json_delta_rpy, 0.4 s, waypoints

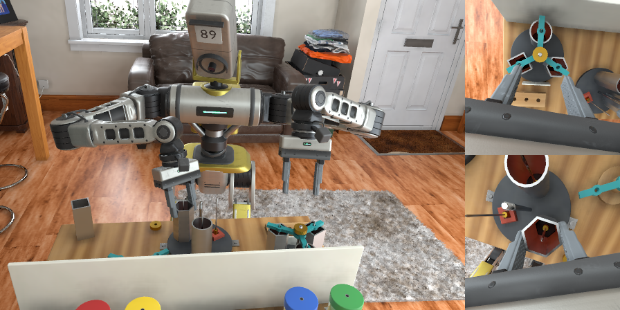R 431 -68 101, 26 20 -94, 61 -80 0, 47. L 496 210 218, 34 -1 -94, -3 -100 1, 60. Base. Camera 1234 11 675, -89 4 -45, 2 100 6

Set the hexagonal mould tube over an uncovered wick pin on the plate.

{"right": {"position": {"x": 0.2, "y": -0.7, "z": -1.8}, "rotation": {"roll": -0.3, "pitch": -0.2, "yaw": -0.6}, "grip": 0.52}, "left": {"position": {"x": 0.0, "y": -0.6, "z": -0.1}}, "base": {"forward": -0.4, "left": 0.1, "turn_left": 0.0}}
